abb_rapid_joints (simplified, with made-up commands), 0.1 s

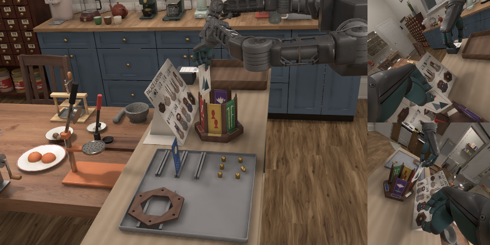R joints 70 68 -68 79 -68 68 124, 574 -410 295, 0 0 -100, 50 87 0, 28, tips 15 26 124, 24 68 125, 6 69 125, -10 41 66. L joints 86 4 -89 75 65 -58 38, 579 -164 312, -1 -3 -100, -78 63 -1, 0, tips 15 -37 125, 21 -50 125, 4 -51 124, -13 -51 122. Torso joints 514. Base. Camera 435 1578 988, 13 -87 -48, -99 -11 -7
T_ROB_R: MoveAbsJ [69.6,67.9,-68.2,79.3,-68.3,68.5,124.3], v10, fine, tool0;
T_ROB_R: g_MoveTo 27.7;
T_ROB_R: Set_thumb [15.4,25.8,123.9];
T_ROB_R: Set_index [24.1,68.3,125.3];
T_ROB_R: Set_middle [6.0,68.7,125.3];
T_ROB_R: Set_ring [-9.9,40.5,65.7];
T_ROB_L: MoveAbsJ [86.2,4.3,-88.6,75.2,65.3,-57.8,38.3], v10, fine, tool0;
T_ROB_L: g_MoveTo 0.0;
T_ROB_L: Set_thumb [14.7,-37.3,124.6];
T_ROB_L: Set_index [20.9,-50.0,125.4];
T_ROB_L: Set_middle [3.8,-51.4,124.3];
T_ROB_L: Set_ring [-12.6,-50.8,121.6];
Set_torso [514.0];
Set_base [0.0,0.0,0.0];

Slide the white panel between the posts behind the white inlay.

T_ROB_R: g_MoveTo 27.1;
T_ROB_R: Set_thumb [15.4,25.4,124.0];
T_ROB_R: Set_index [24.1,68.3,125.2];
T_ROB_R: Set_middle [6.1,68.2,124.5];
T_ROB_R: Set_ring [-9.9,40.2,65.4];
T_ROB_L: MoveAbsJ [85.6,4.3,-89.1,75.2,64.5,-57.3,38.7], v30, fine, tool0;
T_ROB_L: Set_thumb [15.9,-54.7,118.4];
T_ROB_L: Set_index [20.5,-45.0,123.4];
T_ROB_L: Set_middle [4.0,-49.7,123.5];
T_ROB_L: Set_ring [-12.7,-49.0,120.6];
Set_base [0.0,-0.2,0.0];
